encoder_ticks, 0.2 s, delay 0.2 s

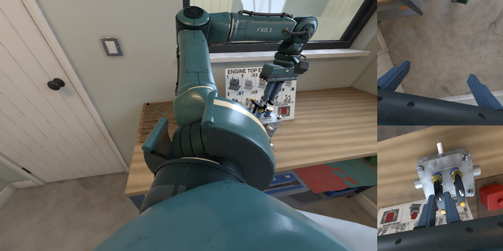R joints 145 57 39 97 -117 -88 -98, -158 -582 223, 0 1 -100, 93 37 0, 16. L joints 114 18 -99 80 -67 93 -119, 488 53 225, 0 0 -100, 0 100 0, 110. Torso joints 366. Base. Head -77 40. Camera 48 -83 454, 17 -75 -64, -98 -22 0
3694,2692,2487,3151,713,1043,934,16,3345,2251,922,2958,1281,3103,693,110,366,0,0,2048,1167,2502

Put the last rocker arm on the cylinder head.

3689,2696,2507,3161,719,1060,931,0,3345,2251,922,2959,1281,3103,693,110,366,0,0,2048,1169,2502
